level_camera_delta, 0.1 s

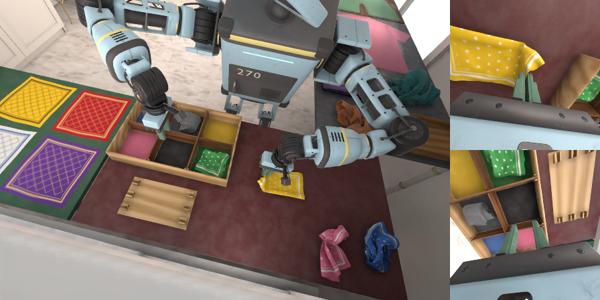R -160 590 411, 1 100 -1, -23 -1 -97, 30. L 226 727 332, -14 99 2, -98 -14 16, 4. Base. Camera 793, 7 86 51, 100 -9 0

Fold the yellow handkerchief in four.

R500500500 L510493499501500505501 B500500500
